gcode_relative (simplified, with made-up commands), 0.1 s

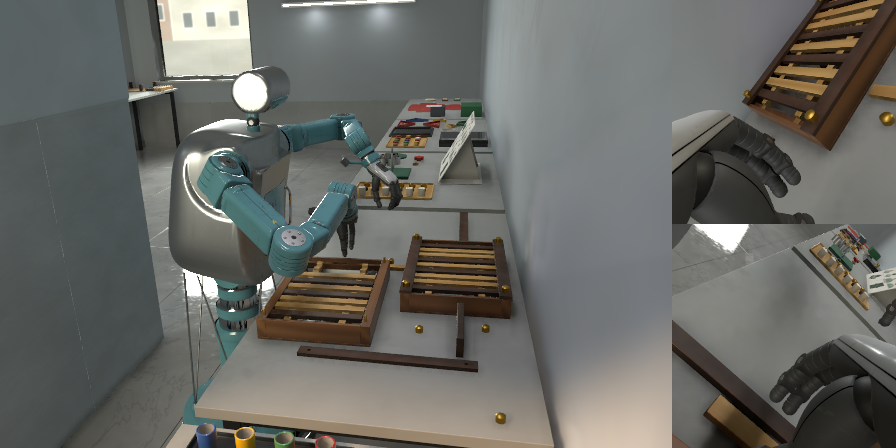R 370 -26 63, 0 0 -100, 0 100 0, 39, tips 15 19 125, 24 74 125, 7 74 126. L 458 180 137, 0 0 -100, -94 34 0, 25, tips 15 -26 124, 23 -67 125, 6 -67 125. Base. Camera 699 -1574 686, -21 92 -33, 98 21 -4

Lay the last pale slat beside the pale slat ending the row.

T1 G91 G1 X13.9 Y-2.7 Z1.5 A0.0 B0.0 C0.0 S32.1
T1 M100 (thumb) 0.0 1.9 0.0
T2 G91 G1 X0.0 Y0.0 Z0.0 A0.0 B0.0 C0.0 S25.7
